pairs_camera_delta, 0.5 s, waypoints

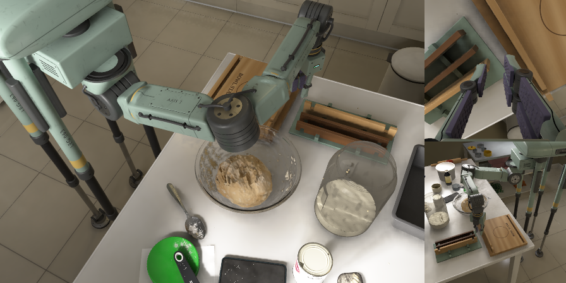R 263 -157 1090, 6 59 81, -44 -71 55, 24. Base. Camera 912, -6 -59 -81

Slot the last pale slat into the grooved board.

position x=+32 y=+9 z=-13 rotation rx=+2.1 ry=+20.8 rz=+28.3
